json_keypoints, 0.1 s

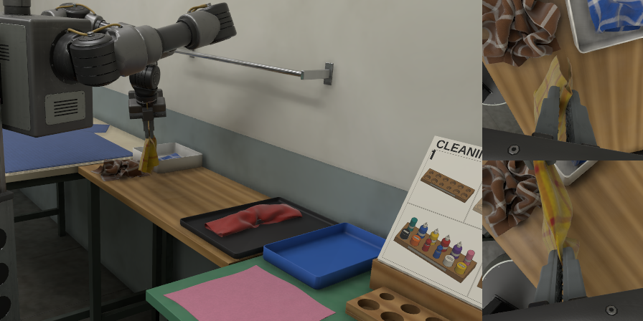R 460 -58 178, 30 19 -93, 70 -71 8, 4. L 541 23 178, 1 -12 -99, 70 -70 9, 9. Base. Camera -822 -1266 598, 80 53 -27, 57 -82 5
{"right": {"points": [423.7, -80.5, 289.6, 451.5, -49.3, 176.5, 468.1, -65.9, 178.5]}, "left": {"points": [539.7, 37.2, 297.3, 551.1, 12.9, 179.4, 530.5, 33.5, 176.8]}, "base": [0.0, 0.0, 0.000]}

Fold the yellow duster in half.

{"right": {"points": [423.6, -84.1, 289.4, 452.7, -53.8, 176.6, 466.8, -67.9, 178.2]}, "left": {"points": [539.6, 33.6, 297.3, 549.8, 10.9, 179.2, 531.7, 29.0, 176.9]}, "base": [0.0, 0.0, -0.002]}
